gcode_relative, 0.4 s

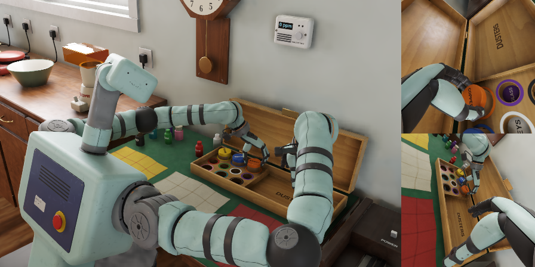R 481 -350 202, 0 0 -100, 70 72 0, 81, tips 13 -10 103, 18 89 104, 3 90 105. L 680 -107 54, 0 0 -100, -56 83 0, 40, tips 13 -13 105, 18 -65 105, 3 -66 105. Base. Camera -282 -744 733, 66 61 -45, 68 -73 0

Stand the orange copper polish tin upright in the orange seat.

T2 G91 G1 X-0.7 Y0.0 Z-6.9 A0.0 B0.0 C0.0 S25.3
